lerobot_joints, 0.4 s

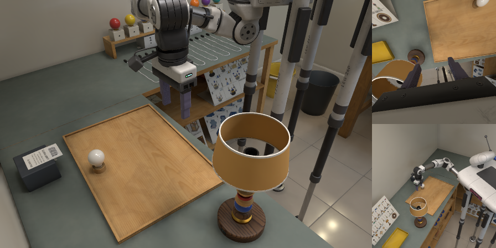R joints -8 108 -78 90 -71 100 72, 533 432 363, 0 1 -100, 49 -87 -1, 68. Torso joints 667. Base. Camera 580 1016 762, -10 -78 -61, -99 14 -3
{"j1.pos": -7.6, "j2.pos": 108.4, "j3.pos": -78.4, "j4.pos": 90.4, "j5.pos": -71.2, "j6.pos": 100.2, "j7.pos": 72.0, "grip.pos": 62, "t1.pos": 666.6, "forward.pos": 0.0, "left.pos": 0.0, "turn_left.pos": 0.0}

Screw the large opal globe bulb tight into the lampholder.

{"j1.pos": 2.6, "j2.pos": 102.3, "j3.pos": -80.3, "j4.pos": 91.3, "j5.pos": -77.4, "j6.pos": 98.6, "j7.pos": 45.7, "grip.pos": 62, "t1.pos": 666.5, "forward.pos": 0.1, "left.pos": 0.1, "turn_left.pos": 0.0}
